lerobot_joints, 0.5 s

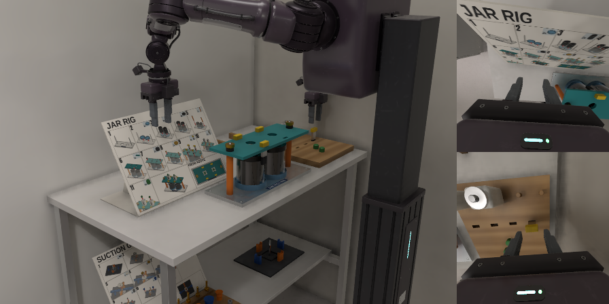R joints 89 66 -125 71 -56 11 -82, 454 -521 93, 0 0 -100, 0 -100 0, 45. L joints 107 46 -118 92 -74 11 -45, 521 265 243, 0 0 -100, 0 -100 0, 42. Torso joints 866. Base. Camera -578 1242 653, 61 -72 -33, -76 -65 0
{"right_j1.pos": 89.1, "right_j2.pos": 66.1, "right_j3.pos": -124.5, "right_j4.pos": 71.0, "right_j5.pos": -55.9, "right_j6.pos": 10.5, "right_j7.pos": -81.8, "right_grip.pos": 41, "left_j1.pos": 106.8, "left_j2.pos": 45.5, "left_j3.pos": -117.7, "left_j4.pos": 91.7, "left_j5.pos": -73.6, "left_j6.pos": 11.2, "left_j7.pos": -45.1, "left_grip.pos": 38, "t1.pos": 865.9, "forward.pos": 0.0, "left.pos": 0.0, "turn_left.pos": 0.0}

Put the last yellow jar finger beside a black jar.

{"right_j1.pos": 88.8, "right_j2.pos": 65.9, "right_j3.pos": -124.4, "right_j4.pos": 71.1, "right_j5.pos": -55.7, "right_j6.pos": 10.3, "right_j7.pos": -81.5, "right_grip.pos": 41, "left_j1.pos": 106.8, "left_j2.pos": 45.5, "left_j3.pos": -117.7, "left_j4.pos": 91.7, "left_j5.pos": -73.6, "left_j6.pos": 11.2, "left_j7.pos": -45.1, "left_grip.pos": 38, "t1.pos": 865.8, "forward.pos": 0.0, "left.pos": 0.0, "turn_left.pos": 0.0}
